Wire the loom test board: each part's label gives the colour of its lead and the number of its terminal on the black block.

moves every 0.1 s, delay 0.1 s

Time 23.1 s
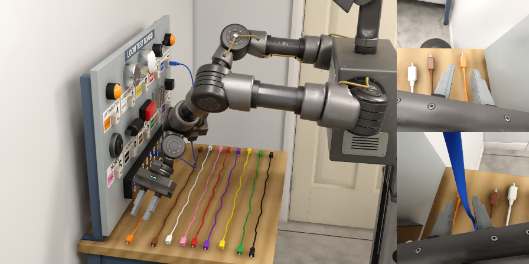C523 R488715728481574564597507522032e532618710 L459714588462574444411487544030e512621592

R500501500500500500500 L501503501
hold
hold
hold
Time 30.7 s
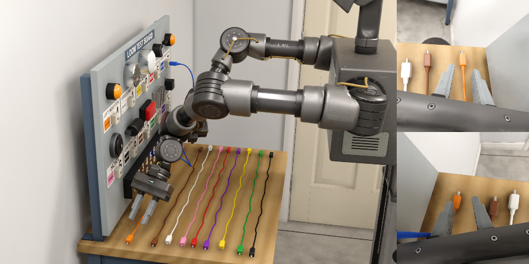C523 R489716733481574565597506522032e532620715 L459715589461574444411486544030e512622592

R498500498
hold
hold
hold
R499501498 L499501499499501498500
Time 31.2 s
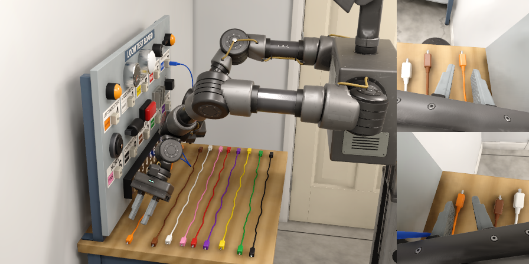C523 R489717733480574564597507522032e532621715 L459715589461574444411486544030e512622593

R498503497 L498503499498501497500
R496507497 L496507496498502496500
R494509499 L494511493498502496500
R494512503e500514502 L491515488499501497500e498520493
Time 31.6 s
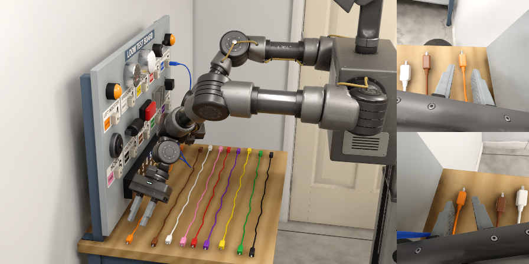C523 R487719732480574564597507522032e532623713 L458717587464574443412492546030e512625593

R496512508500499500500e501516509 L491517487e498522489
R498511510e501514510 L493516487e498521488
R498509509 L494512491e499516492
R499506505 L497507495
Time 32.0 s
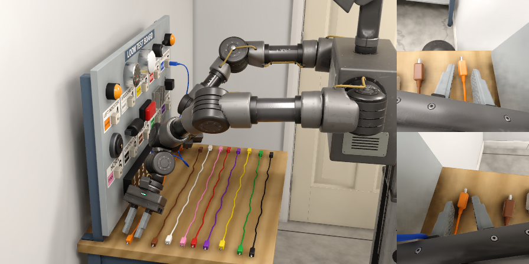C523 R486723735480574564597507523032e532629716 L455724582465574443412493546030e511633589

R499503503 L498503497
R500501501 L500501499
hold
R500501500500500500468 L500501500500500500470
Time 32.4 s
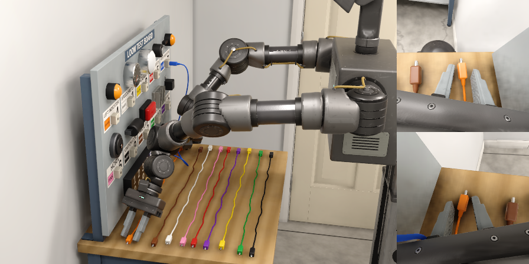C523 R486724736480574564597507523032e532629716 L454724582464574443412493546030e511634589

hold
R500500500
hold
hold
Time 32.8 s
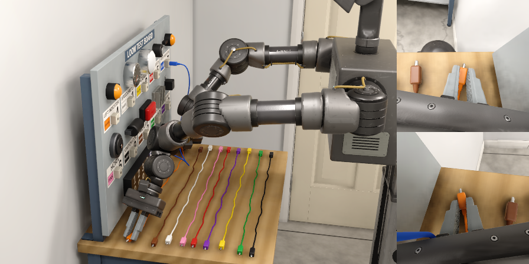C523 R486724736480574564597507523013e532629716 L455724582465574443412493546013e511634589

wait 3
L500500499500500500510
L500500499500500500507
hold
R500500500 L500500500
L501500501
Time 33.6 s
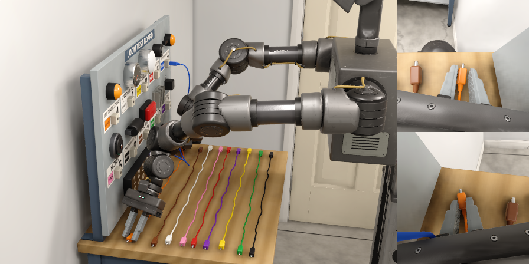C523 R485724736480574564597507523013e532629716 L454724582465574443412493546020e511634589

L501500503
L502500505
L503500506
hold
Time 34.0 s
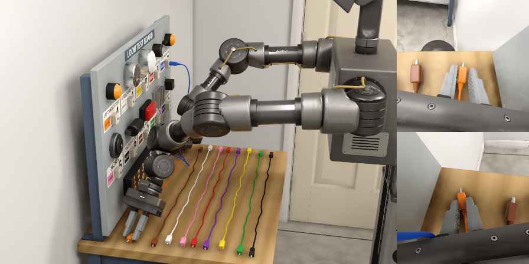C523 R485724736480574564597507523013e532629716 L455724583464574443412493546020e511634590

L501500502
L500500501
L500500501500500500480
hold
hold
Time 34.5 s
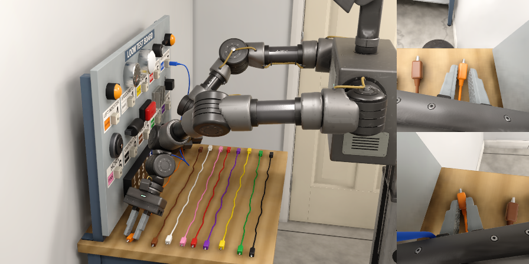C523 R485724736480574564597507523013e532629716 L455724584464574443412493546015e511634590

hold
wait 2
R501495499 L501491501
R505488497 L504481501
R518481491 L513466502500501500500
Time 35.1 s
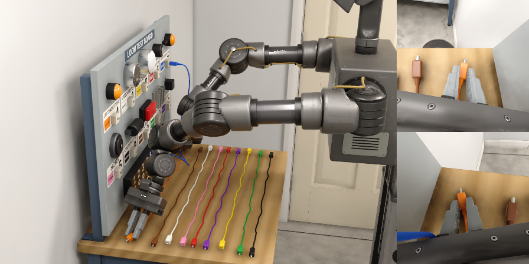C523 R486723736480574564597507523013e532627717 L456722584464574443412493546013e511631589

R533478485 L525457502500502500500
R547482480e501473499 L536454503501508500500e500448476
R556490478e500473486 L542458503501514501500e505439482
R563496476499501499500e499477479 L541463504501521500500e510437486
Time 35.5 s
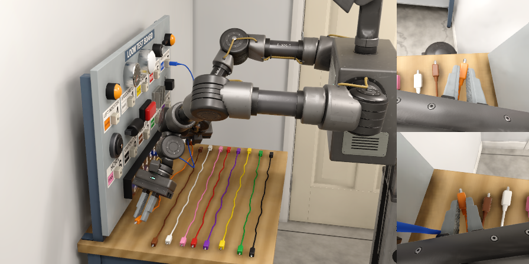C523 R503716728479574564597508523013e533617717 L468704586457574448417491556013e511611581

R564498474497500498500e500479475 L535466505502526500500e511447480
R555497470493495498500e501479481 L522464508502529500500e512455469
R542495464489490497500e503479489 L511459510502530500500
R521489451486482496500 L503456509502530501500e517467445
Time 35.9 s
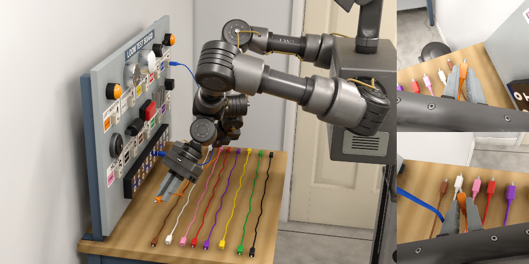C523 R523715719477578558596508528013e533609709 L478691588443575467440490580013e517592571

R501485441485476495500 L501455506503529501500
R489481432485472494500e506479506 L500456503503528501500
R486481429486472495500 L500458501503527501500e527496421
R485481430490473496500 L500460500502526501500e529506421
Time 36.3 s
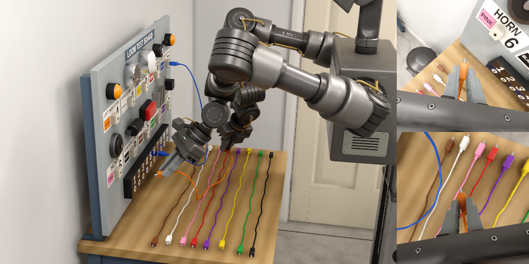C523 R524708695468589533583509555013e535600710 L478674591434575494476486596013e526584543

R484481429492473497500 L499459499502526501500
R485482428496474500500 L499459500502524501500
R485483430498474503500 L500459500502521501500
R482487432500474507500 L500461501501514501500
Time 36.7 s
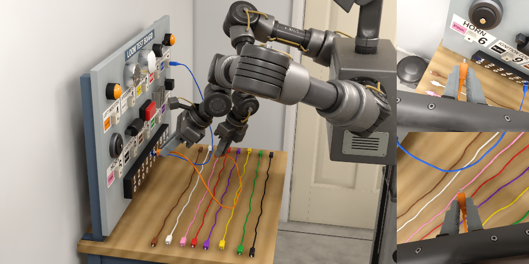C523 R518701667463592512558513580013e536596700 L478658591435574519509483598013e539587520

R476491436501474510500 L498463501501508500500
R464496450503478513500e498514473 L490468503500503500500e508487501
R450499469503483515500e495521488 L483475505e501487508
R441503488503491516500e491531503 L476484507e495491512
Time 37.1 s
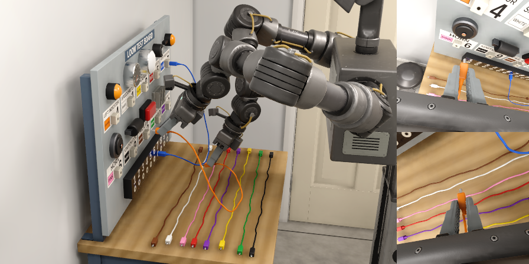C523 R504698642446584499524516596013e536600689 L475642591437573526520482596013e543583518

R438508504502497515500e490537511 L473492507
R441513512502501512500 L472497506
R446515513501501508500e494530513 L474499506
R460512510500501505500e495526512 L481499504
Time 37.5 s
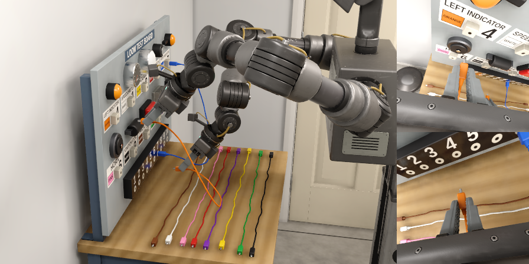C523 R484701643434575500519517597013e533613693 L465640593437574526519483597013e539583523

R475508508e497519512 L489500502
R490504505e498510505 L496500501
Re500503503
hold
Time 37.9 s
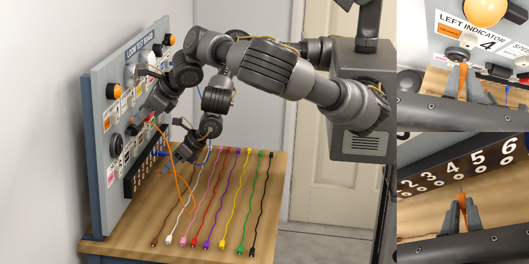C523 R475704645432573500519517597013e532618696 L461640594437573526519483597013e537583524

hold
hold
hold
R500500501 L500499501
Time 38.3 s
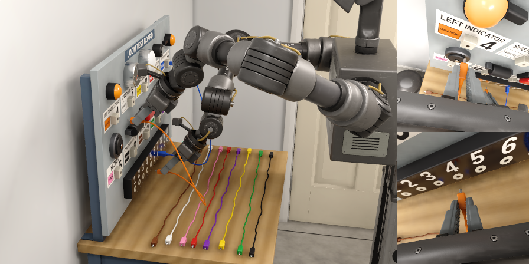C523 R475704645432573500519517597013e532618696 L461640594437573526519483597013e537583524

hold
hold
hold
hold
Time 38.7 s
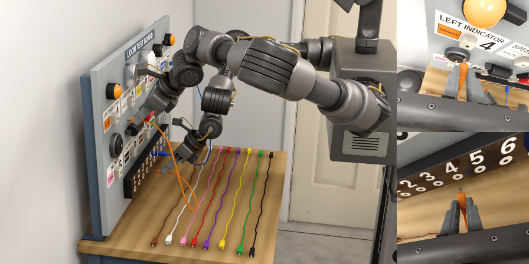C523 R474704646432573500519517597013e532618696 L461640594437573526519483597013e537583525

hold
hold
R498499500 L499500500
R496498500 L496499501
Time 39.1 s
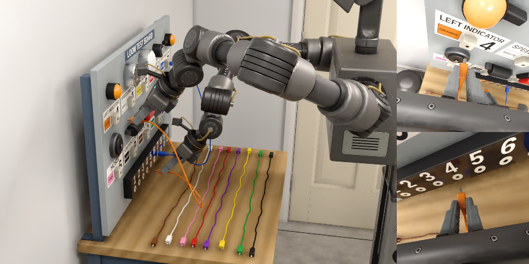C523 R474704646432573500519517597013e532618696 L461640594437573526519483597013e537583525

R491498501 L490499502
R486498503 L485499504
R482499504 L482500505
R481500504 L481500505
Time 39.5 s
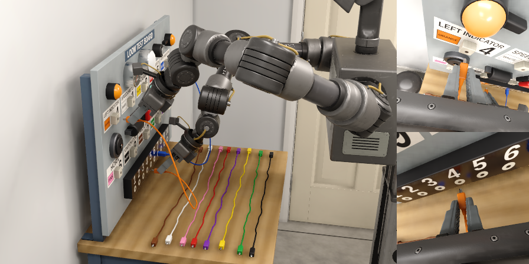C523 R470703646432573501519517597013e532619696 L457640595437573526519483597013e535583528

R482500504 L481500504
R482499504 L482499504
R480500504 L481499504
L483500503
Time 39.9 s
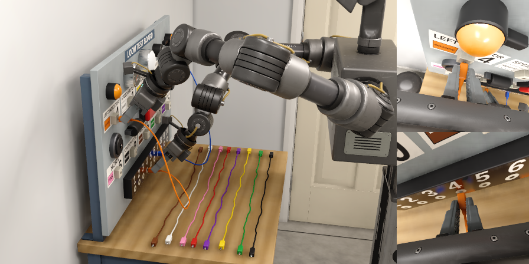C523 R466703647434575500520517597013e532620696 L453640596439575525519483597013e532584531

R488500502500500503500 L488500502
R493500500 L493500501
R498500499 L498500500
R502500499 L502499499
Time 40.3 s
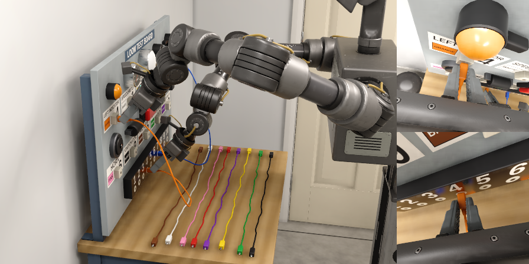C523 R466703647433574501520517597013e532620696 L452640596438574526520483597013e533584530

R502499499 L502499499
L502499500
hold
hold
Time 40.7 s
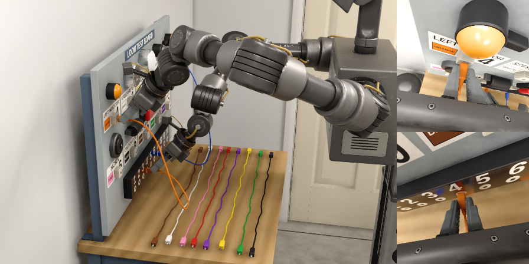C523 R466704647432573500519517597013e532619696 L453640596437573526520483597013e533584529

R502499499500500500511 L502499500500500500511
R502499499
hold
R501499501 L501499500
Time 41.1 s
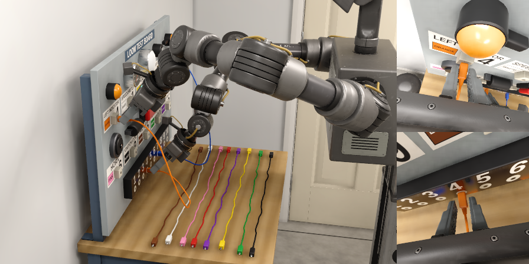C523 R467703647432573500519517597024e532619696 L453640596437573526519483597024e534584529

R503496501 L503498499
R508490501 L510494497e508493495
R520479500 L526488493e516489486
R534465499 L545481488e525488477
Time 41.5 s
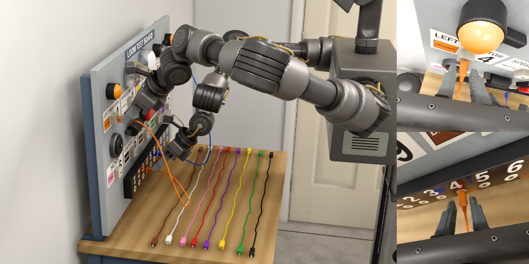C523 R469701647432574500519517597024e532616697 L455639595437573526519483597024e537582526

R544456498 L558481484500500499500e530489472
R549455497 L562485483499501497500e531490473
R553459495e513450487 L559491483499501494500e529492476
R556466494e522440471 L553497483498501492500e526495479
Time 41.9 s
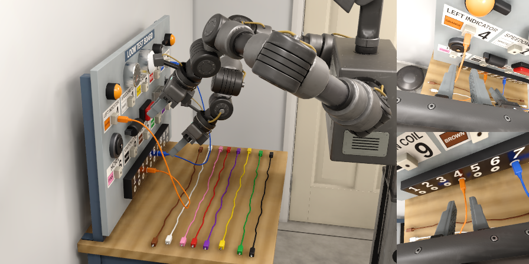C523 R487684646432573500519518597024e535600697 L478632589439575526520483596024e549578515

R556476495e524446467 L550501481498502490500e525499480
R552487498e523459467 L550504477497502488500
R546496508501503499500e520471472 L540511478497500486500
R541500524501507499500e521472475 L524522482497496485500
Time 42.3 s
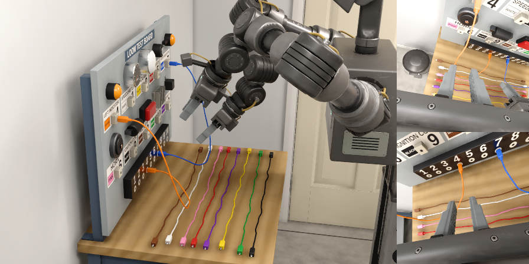C523 R510675645432573501520517596024e545582685 L500633580452584524519483597024e558578508

R533501543501515498500e520474481 L509537489497487486500
R524501560502525497500e515479491 L502550495496477488500
R519502570503533496500e507488502 L501561499496469491500
R517504573503536496500e499496512 L501565501496466494500
